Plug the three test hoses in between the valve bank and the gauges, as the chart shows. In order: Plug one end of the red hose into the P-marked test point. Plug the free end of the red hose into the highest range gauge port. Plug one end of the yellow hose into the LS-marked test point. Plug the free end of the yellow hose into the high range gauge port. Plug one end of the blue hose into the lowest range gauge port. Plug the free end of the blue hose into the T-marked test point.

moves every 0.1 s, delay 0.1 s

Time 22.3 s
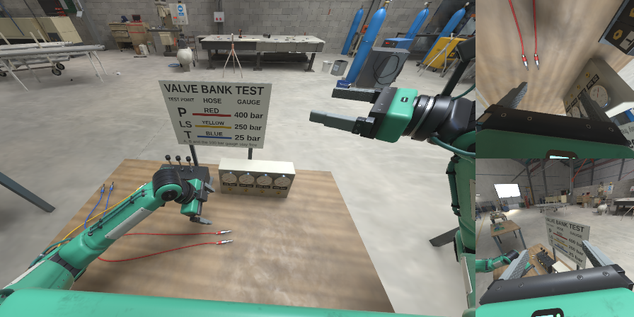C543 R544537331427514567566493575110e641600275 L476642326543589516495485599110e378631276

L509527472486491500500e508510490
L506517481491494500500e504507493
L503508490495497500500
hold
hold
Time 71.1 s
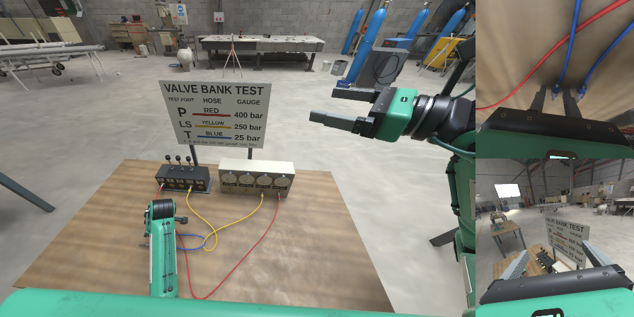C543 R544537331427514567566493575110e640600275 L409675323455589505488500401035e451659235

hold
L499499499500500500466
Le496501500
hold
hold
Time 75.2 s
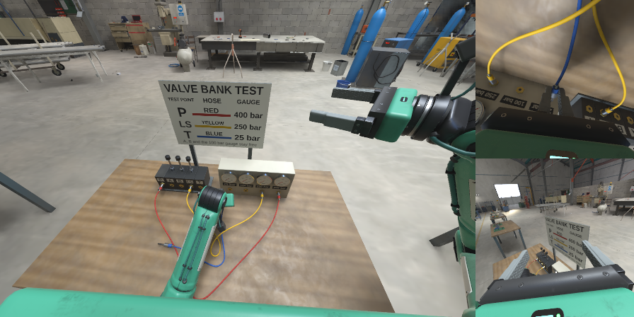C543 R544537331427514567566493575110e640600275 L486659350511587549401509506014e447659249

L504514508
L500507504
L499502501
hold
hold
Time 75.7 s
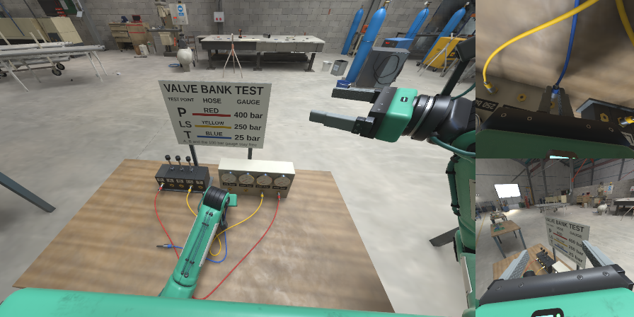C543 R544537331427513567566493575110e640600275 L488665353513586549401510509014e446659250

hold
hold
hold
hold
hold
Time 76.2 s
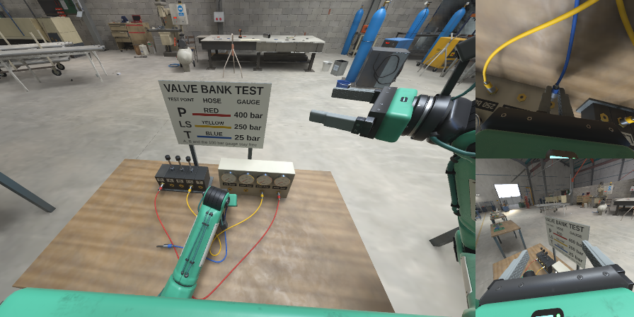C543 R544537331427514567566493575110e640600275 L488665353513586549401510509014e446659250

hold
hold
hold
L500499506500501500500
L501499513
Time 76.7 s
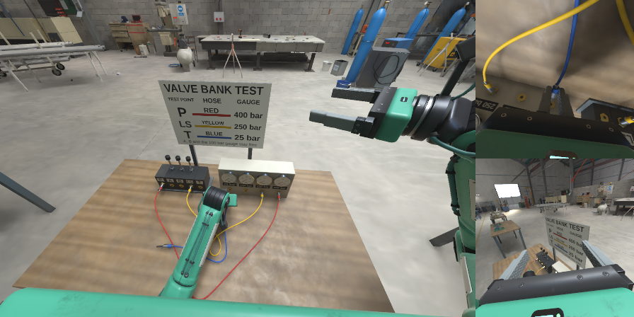C543 R544537331427514567566493575110e640600275 L488665353513586549401510509014e446659250

L501499515
L500499512
L500498511
L500499513
L501499515
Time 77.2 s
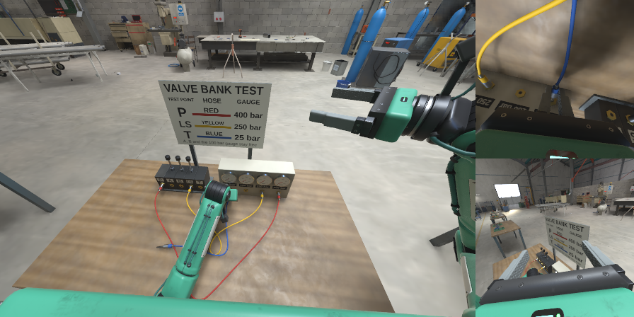C543 R544537331427514567566493575110e640600275 L489665360513586549401509510014e448657257

L501499516
L501499515500500499500
L501498515
hold
hold
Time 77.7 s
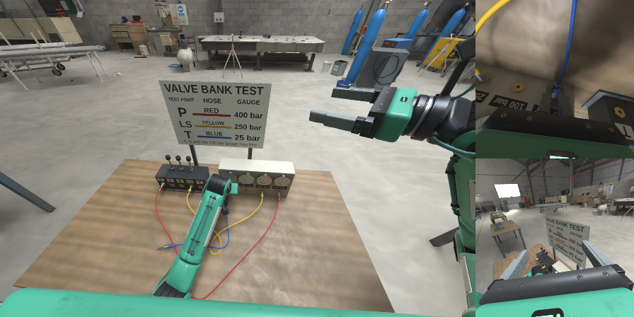C543 R544537331427513567566493575110e640600276 L489665367513587547401510509014e449656263

L499499501
L499499498
L499499497
hold
hold
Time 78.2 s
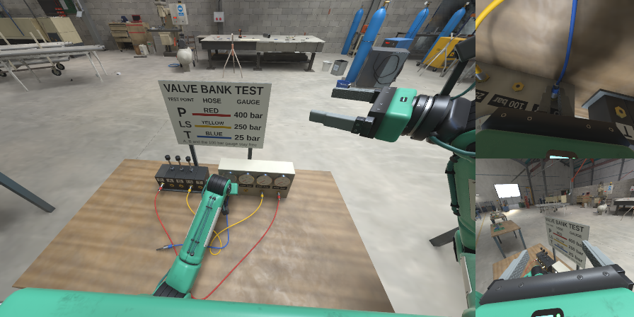C543 R544537331427514566566493575110e640600275 L489665366513587548401510510014e449656261

L500499497500501500514
hold
L499499498500500500500
L499499499
L499498498
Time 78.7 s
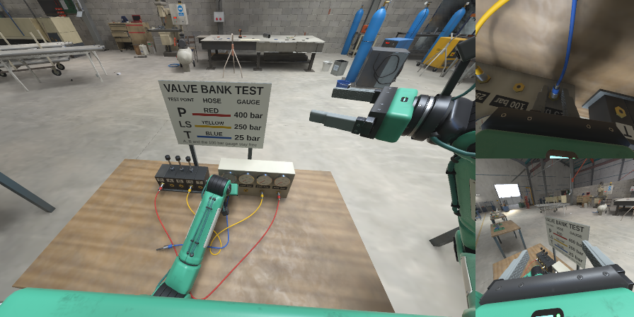C543 R544537331427513567566493575110e640600275 L489665366513587548401510510028e448656261

L498491493
L495483487e495501499
L488471483500501500500e493500502
L480462483500502501540
L471457486499502501540
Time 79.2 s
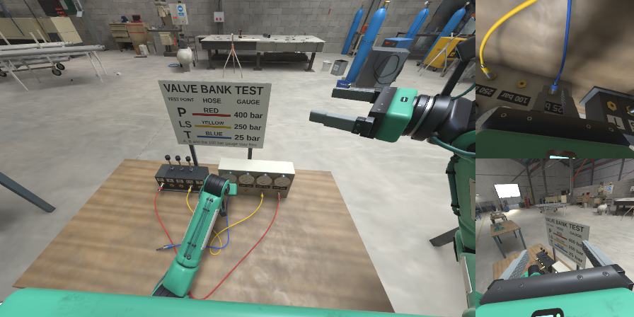C543 R544537331427513566566493575110e640600275 L486656361514587548401510511029e446657261

L465458489499502501531
L461465490499502501500
L459475490500503501500
L459486489499503501500
L459494489499502501500
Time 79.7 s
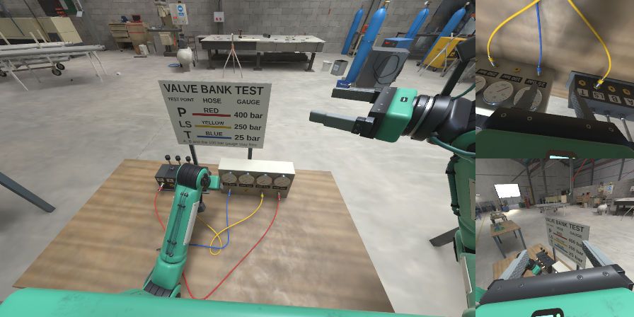C543 R544537331427513566566493575110e640600275 L468639355514587547402508515070e437656265

L459499489499502501500
L459500489500502501500
L459499489500502501500
L459500489500502501500
L460500489499502501500
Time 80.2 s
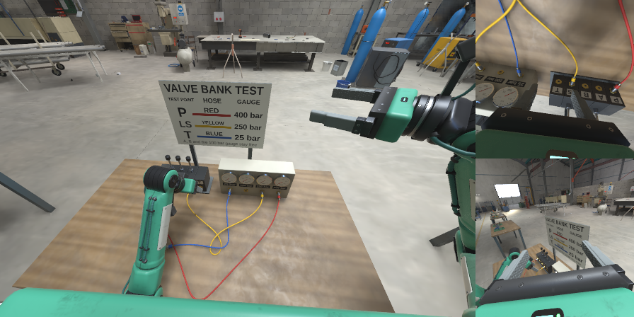C543 R544537331427513566566493575110e640600275 L447638350515588546402507519070e424657260

L460500489499502502500
L460499489500503502500e471497489
L460499489e458493486
L460500489499502501500e446487483
L459500489499502501500e440481480
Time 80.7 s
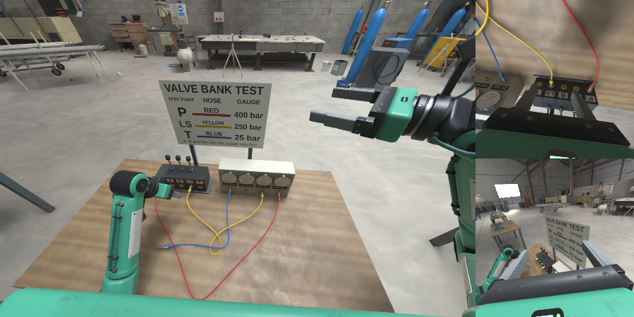C543 R544537331427513566566493575110e640600275 L427638345515588545403505523070e405654252

L459500489500502501500e441478477
L460499488500502501500e443475474
L461499489500503501500e447471473
L460499489500503501500e458473474
L460499489500502501500
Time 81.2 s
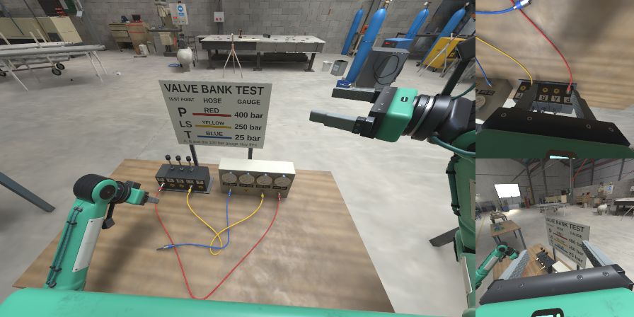C543 R544537331427514566566493575110e641600275 L406638340515589543404503528070e377641239

L461499489500502501500
L461500489499502501500
L461500488499502501500
L461499488500502501500
L462499489500502502500
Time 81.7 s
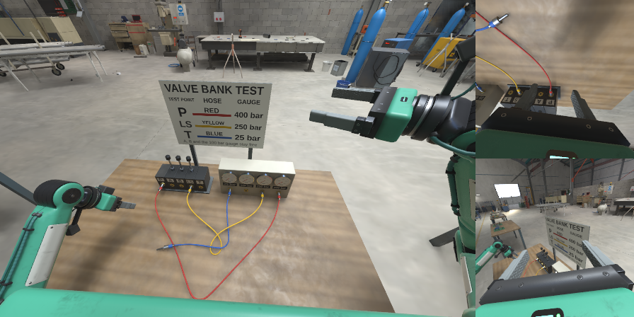C543 R544537331427514566566493575110e641600275 L386638334516589542405502531070e371635229

L466499490500502502500
L472500492500502501500e496495493
L481500494e499498497
L488499496500501501500
hold
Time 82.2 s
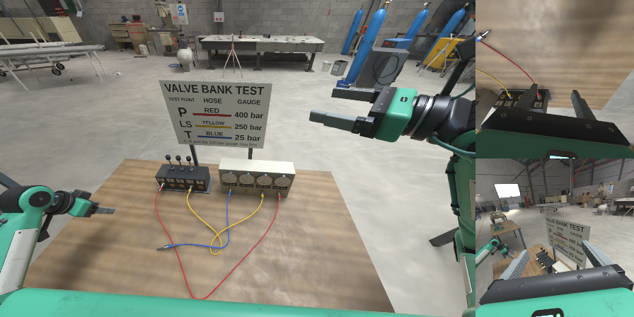C543 R544537331427514566566493575110e641600275 L371638331516590542406500535070e369633225

hold
hold
hold
hold
L501499499
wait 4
R498500498499499501500
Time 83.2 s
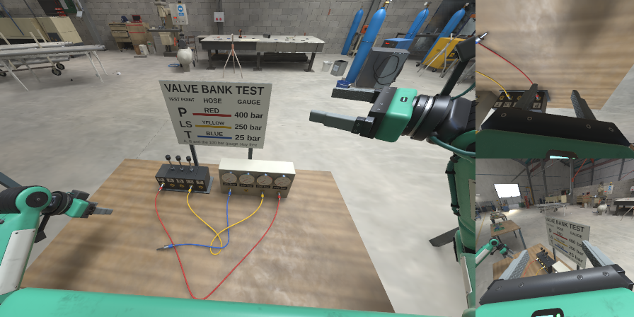C543 R544537331427514567566493575110e641600275 L371638330515590541406500535070e369633225

R494500496498496502500
R490500495497494503500e497502504
R486501494496492505500e496502504
R482501492494489506500e494504506
R478500489492486508500e492505508 L501499499
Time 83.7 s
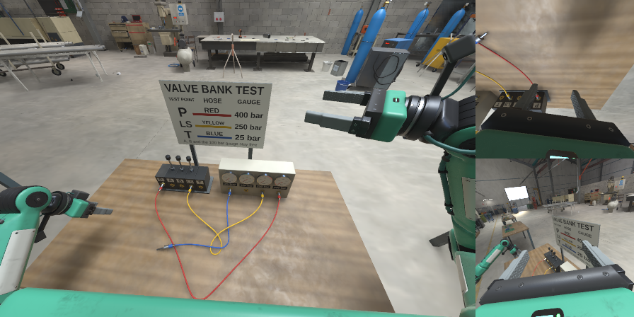C543 R538538329418512556557502582110e639602278 L371638330515590541406500535070e369633225

R476498487491484510500e490505510
R474497485489483512500e489507511
R473494484487481513500e487507513
R473491483485480515500e485507514
R474488484483479516500e485507514
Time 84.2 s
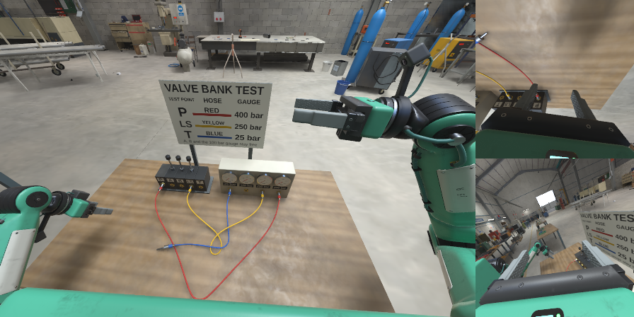C543 R524536322403501526525531592110e633604284 L371638330515590541406500535070e369633225

R475485485481479518500e482508515
R477481488479479519500e481509516
R479480492476479520500e479509517
R481479498473479520500e478508517
R481479505471480519500e475508518
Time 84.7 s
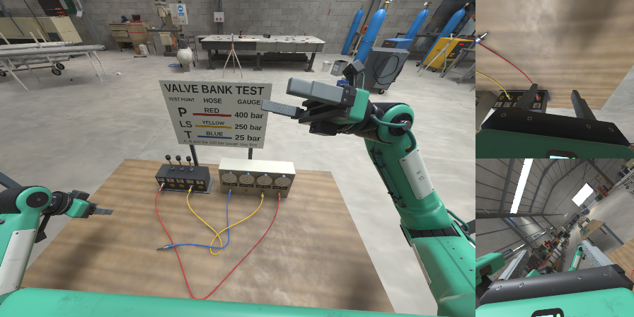C543 R513528318403474497481562576110e626607290 L371638330515590541406500535070e369633225

R481481512468482518500e474507518
R478485520465483517500e473507517
R475491527463484515500e472506517
R470499533461485512500e471505517
R463509537459486508500e471504516
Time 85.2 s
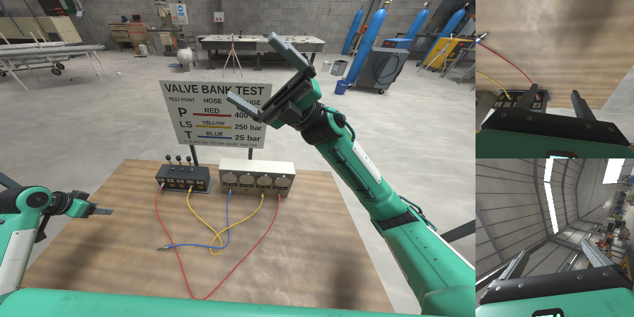C543 R499521330420440497440580510110e609611302 L371638330515590541406500535070e369633225

R456519538458487504500e470502516
R449529536457487500500e470501515
R443541532457488496500e470501514
R438551525458488493500e470499513
R435560515459488489500e470498513
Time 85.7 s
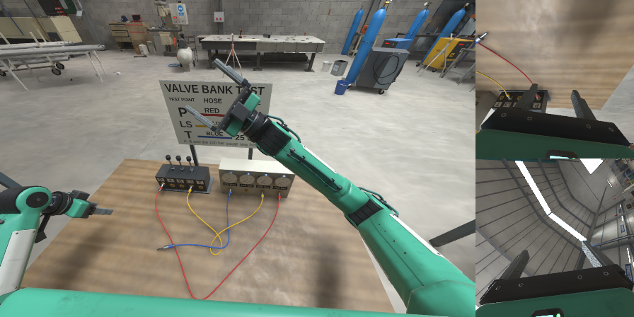C543 R472539348417449524446559440110e593612309 L371639330515590541406500535070e369633225

R431571507460490483500e467497513
R431580500465494476500e465497512
R439582494473498471500e464497510
R451579486479498469500e466496509
R461576478483497469500e468495508
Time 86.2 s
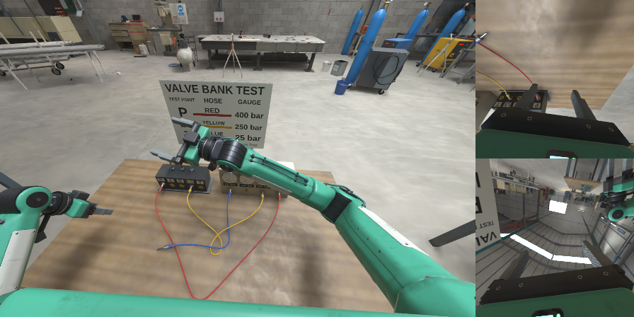C543 R439579348405503531471531409110e575612314 L371639330515590541406500535070e370633225

R470572471486495469500e468495506
R477568467487494469500e469495505
R485562464489493470500e470494504
R491555462491492472500e472494503
R498548462492491474500e473494502
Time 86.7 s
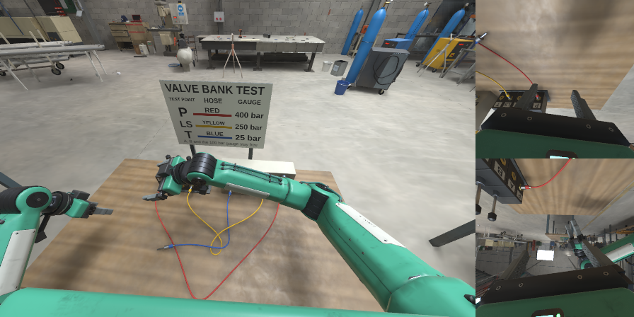C543 R427614332418556514496518402110e560610316 L371639330515590541406500535070e370633225

R502541463493491475500e475495502
R505534466494491478500e477495501
R507529469496492480500e479496500
R509523473497493483500e482496500
R509518476497493485500e484496500
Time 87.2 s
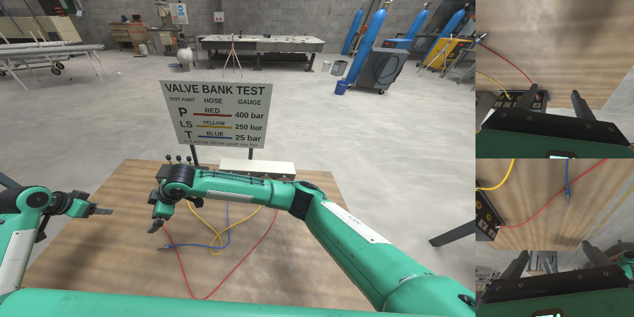C543 R429631315444583497515507401110e550608317 L372638330515590541406500535070e370633225

R508513482497494488500e488496500
R507510486498496491500e490498499
R506506490499497493500e492499499
R504503493499498496500e494499499
hold
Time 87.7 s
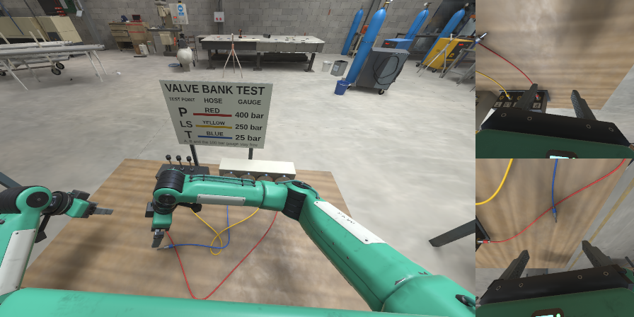C543 R432636308458590490523500403110e545607317 L372639330515590541406500535070e370633225

hold
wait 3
R502498498
hold
hold
hold
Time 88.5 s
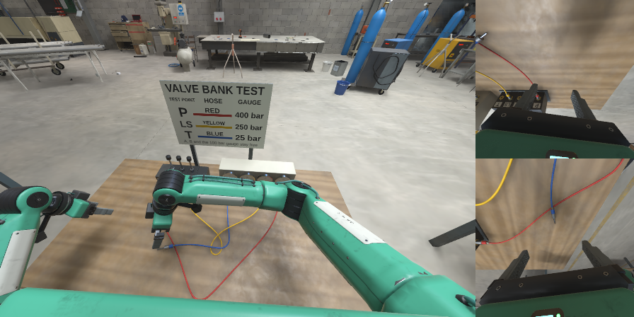C543 R432636308458590490523500403110e546607317 L371639330515590541406500535070e370633225

R500507499500500500460
R500518499500500500460
R501532499501500500460
R501542499501500500460
R501546499500500500464
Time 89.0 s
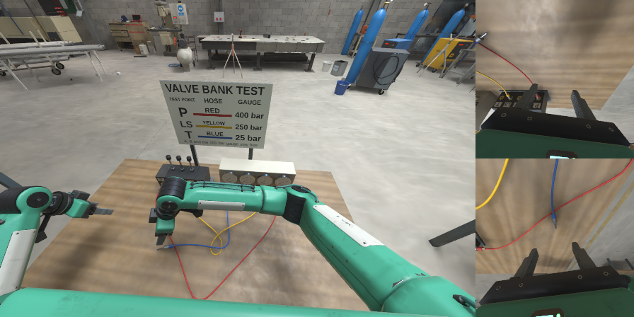C543 R432649308458590490523500403049e547612314 L372639330515590541406500535070e370633225

R501545499
R501536499
R501525500
R501513500
hold
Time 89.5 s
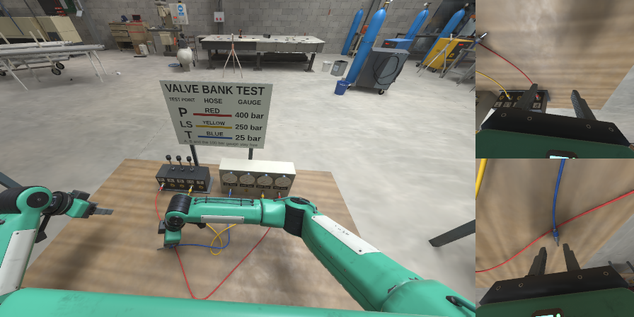C543 R432665308458590490524500403034e548619309 L372639330515590541406500535070e370633225

hold
hold
R498510494501500500496
R495520490
R495524490
R497520495500500501500
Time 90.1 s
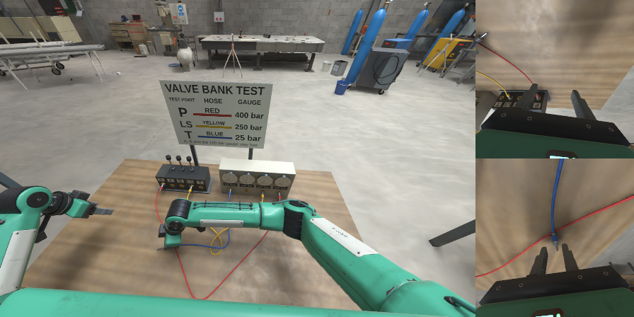C543 R431671306459591490524500403030e546622307 L371639330515590541406500535070e370633225

R499514497
R501507499
hold
R501500499
R500499499500500500470
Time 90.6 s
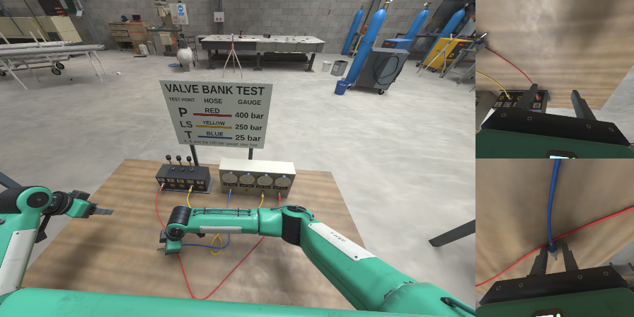C543 R430676305458590490523500403030e546624305 L372639330515590541406500535070e370633225

hold
R501499499
hold
R501497499
R502489499
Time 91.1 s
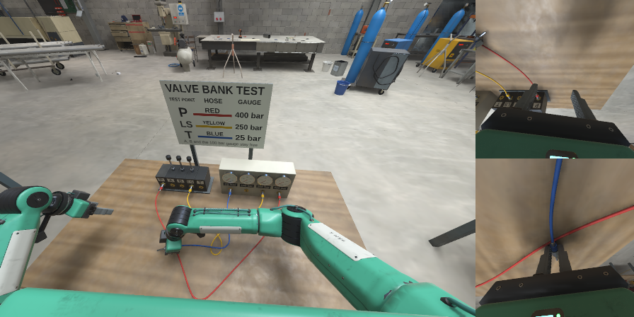C543 R430677305458590490523500403014e546624305 L372639330515590541406500535070e370633225

R503479500
R504472500
R505472500
R503481499
hold
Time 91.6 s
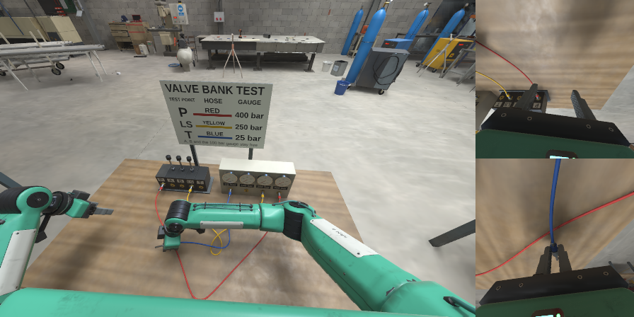C543 R431666305458590490523500403014e547620308 L372639330515590541406500535070e370633225

hold
hold
R502491501500504500500e500495504
R503482504499508500500
R505475508499513500500
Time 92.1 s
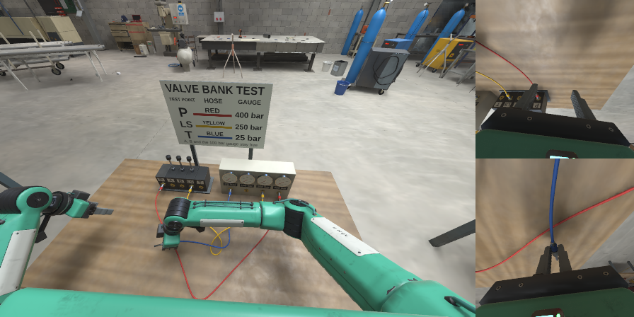C543 R432663306458590492520500402014e548619310 L372639330515590541406500535070e370633225

R507475511498517500500
R509483515498519500500
R509492517498520500500
R509498518498520500500
R509499518498520501500
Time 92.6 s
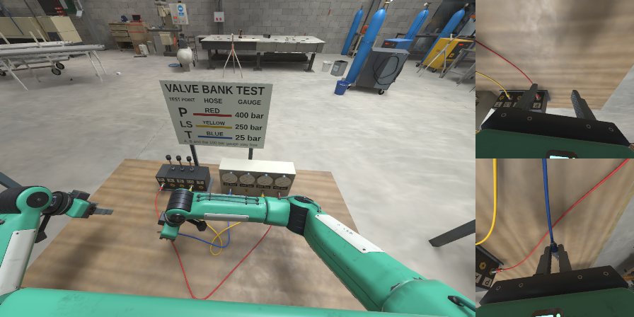C543 R435655313457590502488496401014e551619310 L371639330515590541406500535070e370633225

R510499518498520501500
R510499517498520501500
R509499518498521501500
R509499518498521501500
R509499518499520502500
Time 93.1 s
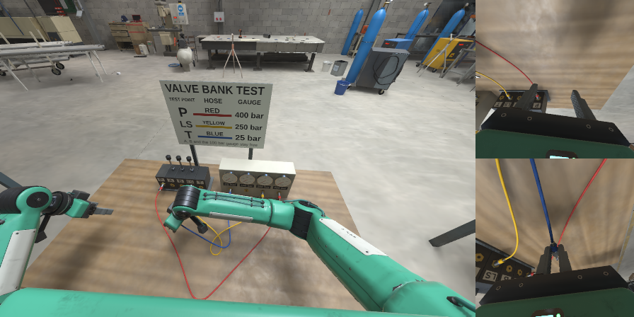C543 R440655323458590514453492412014e553623307 L371639330515590541406500535070e370633225

R509499518499520502500
R509499518499520502500
R508499518499520501500
R508499518499520501500
R508498518499521502500e497503498
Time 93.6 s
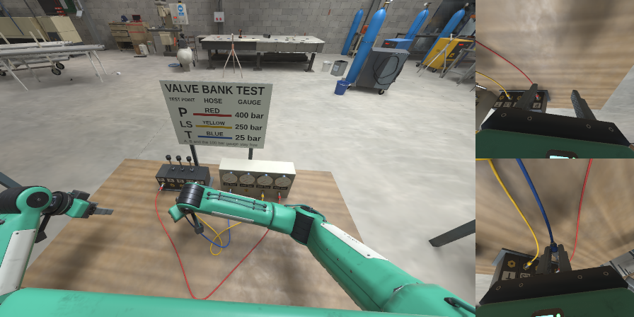C543 R444655333463589526426489434014e553626304 L371639330515590541406500535070e370633225

R509499518499521502500
R508499518499520502500
R507499518499520503500
R507499518500520503500
R507499519500520502500
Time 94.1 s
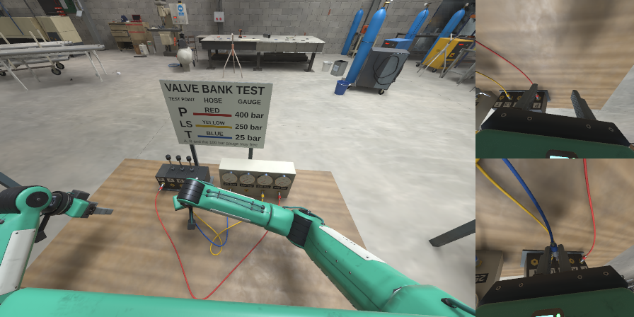C543 R447655342470589535409484463014e552627303 L371638330515590541406500535070e370633225

R507499519500520502500
R507502518500520502500
R506506518500519502500
R505513516500516502500e492501497
R504518514501511502500
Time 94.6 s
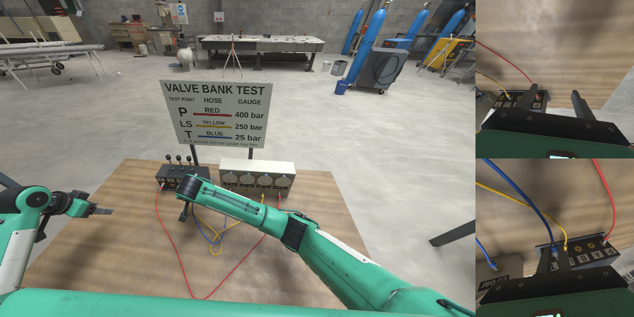C543 R451657353483588544402481500014e546629300 L371638330515590541406500535070e370633225

R503518509501506501500
R501514505
R501507501
hold
R501499499
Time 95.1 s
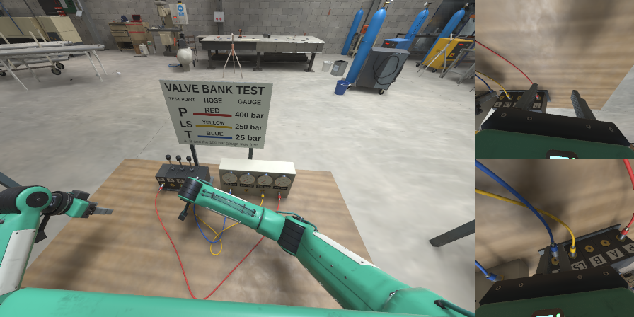C543 R451664357485588546402480507014e545630299 L371638330515590541406500535070e370633225

hold
hold
R502501501
R503503503500501500500
R504505505
R503504505500501500500
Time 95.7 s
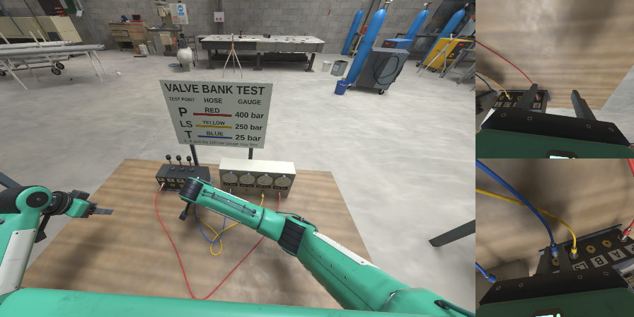C543 R452666358486588546402480508014e546630299 L371638330515590541406500535070e370633225

R502502506500501500500
R501500508
R502499511
R503499514
R502498516
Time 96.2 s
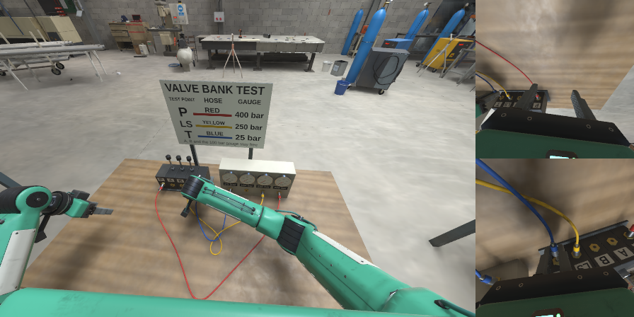C543 R453667363486588546402480509014e545629300 L371638330515590541406500535070e370633225

R502498516
R502499515
R502499515
R502499512
R501499507
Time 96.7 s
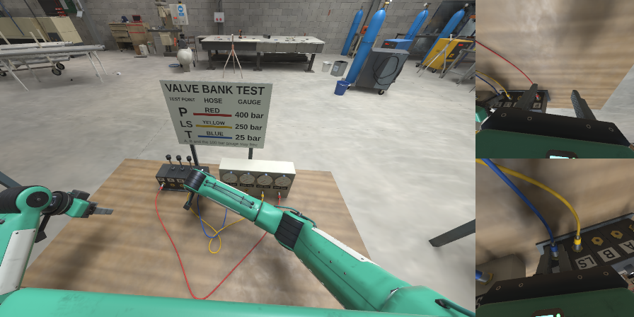C543 R453667369486589544402480509014e543627303 L371638331515590541406500535070e369633226

R501499502e502498502
R500499498
R500499497
hold
hold
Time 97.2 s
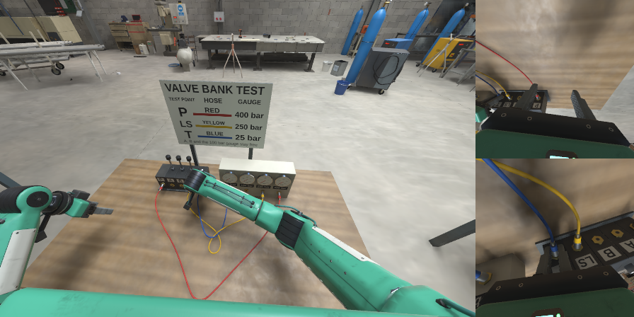C543 R453667368486588545402480509014e544627302 L371638330515590541406500535070e369633225

R501499498501500500514
hold
hold
hold
R501498498
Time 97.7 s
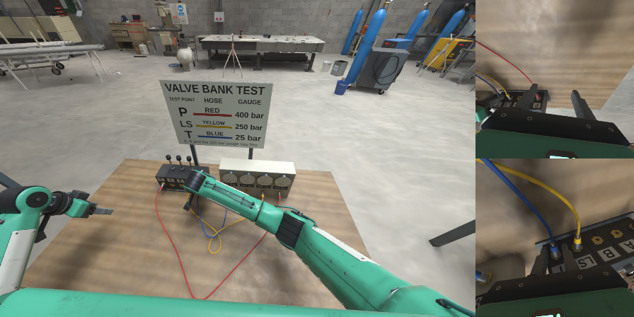C543 R453667368486588546402480509028e544627302 L372638330515590541406500535070e370633225

R500493492
R500487484
R502478477499501499500
R505469472499502497540
R507461470499502495540
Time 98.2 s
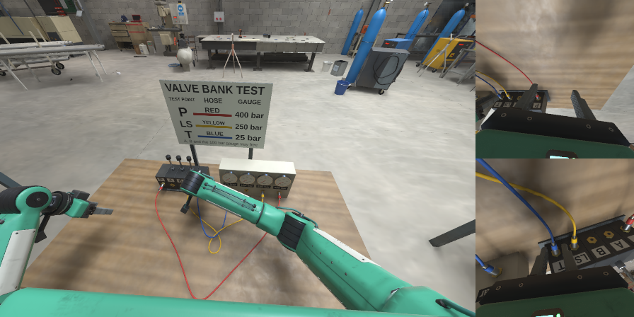C543 R454658360488588546402482510043e545628301 L371638330515590541406500535070e370633225

R509456468500502495527e498492506
R511454466499503495500e497491507
R512454465499503495500e493491506
R511457465499503495500e491490507
R511462465499503495500e495479516
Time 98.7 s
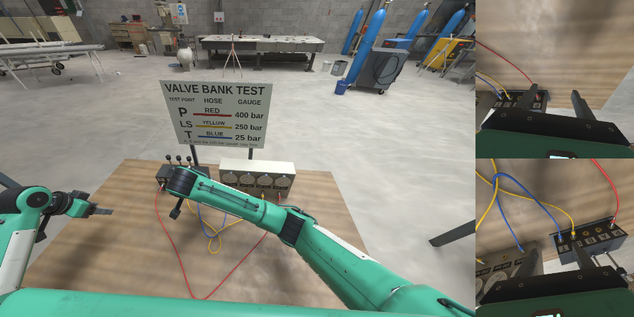C543 R458638345496589545402489514070e544625303 L371639330515590541406500535070e370633225

R510470465499502495500e505459533
R511479466499502494500e511442542
R512489470498503494500e508445535
R510496475498503495500e502459522
R506499482e500476511
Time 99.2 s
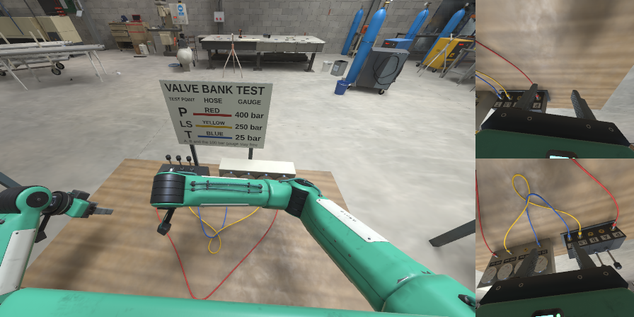C543 R463627327507590544402499519070e547602319 L371638330515590541406500535070e370633225

R504499488499501498500e499486506
hold
hold
hold
hold
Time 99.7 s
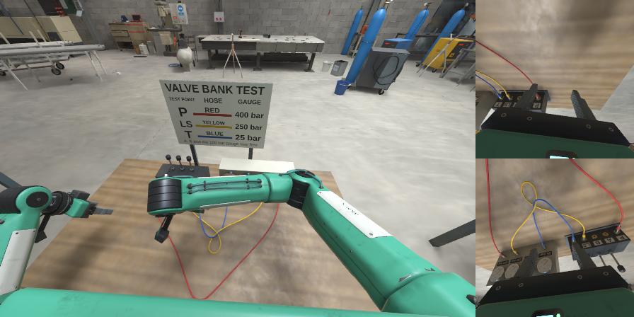C543 R464627325509590543402501520070e547599321 L371638330515590541406500535070e370633225

hold
hold
hold
hold
hold
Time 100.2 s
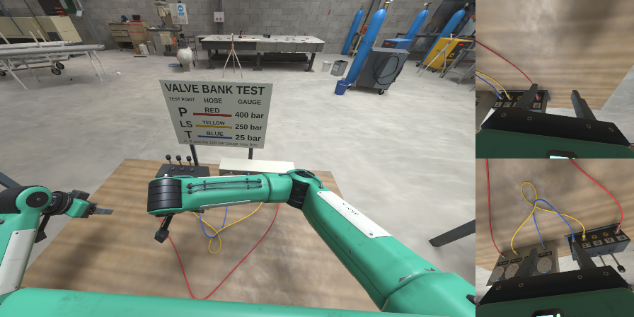C543 R464627325509590543402501520070e547599321 L371638330515590541406500535070e370633225

hold
